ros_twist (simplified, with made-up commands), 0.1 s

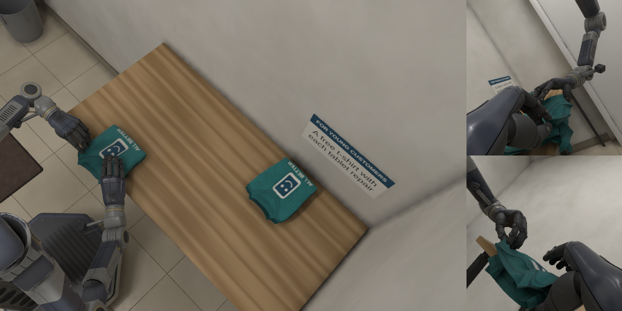R 393 -42 811, 52 67 -53, 33 42 85, 86, tips 15 -3 125, 21 98 126, 4 99 126, -13 97 122, -27 94 107. L 370 79 831, 1 -67 -74, -15 73 -66, 0, tips 17 -45 122, 21 -59 126, 4 -53 125, -13 -50 121, -28 -51 109. Base. Camera 241 -593 2163, 34 21 -92, 70 -71 10

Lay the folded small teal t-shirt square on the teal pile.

right_twist: {linear: {x: -0.013, y: -0.004, z: 0.024}, angular: {x: 0.00, y: 0.00, z: 0.00}}
right_gripper: {position: 0.073}
right_thumb: {thumb_x: 0.000, thumb_y: -0.017, thumb_z: -0.008}
right_index: {index_x: 0.000, index_y: 0.000, index_z: 0.000}
right_middle: {middle_x: -0.005, middle_y: -0.009, middle_z: 0.000}
right_ring: {ring_x: 0.000, ring_y: 0.000, ring_z: 0.000}
right_little: {little_x: 0.000, little_y: 0.000, little_z: 0.000}
left_twist: {linear: {x: 0.000, y: 0.000, z: 0.000}, angular: {x: 0.00, y: 0.00, z: 0.00}}
left_gripper: {position: 0.000}
left_thumb: {thumb_x: 0.000, thumb_y: 0.000, thumb_z: 0.000}
left_index: {index_x: 0.000, index_y: 0.000, index_z: 0.000}
left_middle: {middle_x: 0.000, middle_y: 0.000, middle_z: 0.000}
left_ring: {ring_x: 0.000, ring_y: 0.000, ring_z: 0.000}
left_little: {little_x: 0.000, little_y: 0.000, little_z: 0.000}
cmd_vel: {linear: {x: 0.000, y: 0.000}, angular: {z: 0.00}}
